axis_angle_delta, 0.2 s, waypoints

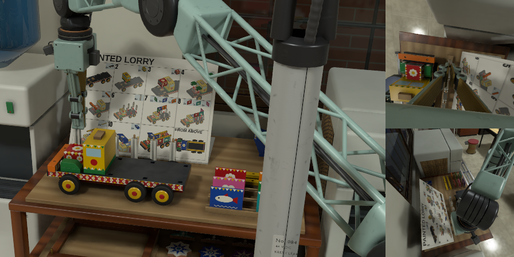R 795 749 135, 0 0 -100, 100 0 0, 4. Camera -606 243 756, 91 12 -40, 15 -99 4

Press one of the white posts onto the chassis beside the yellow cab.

position: -0.6 -0.3 4.1; rotation: 0.20 -0.28 0.94 0.3; gripper: 0.0
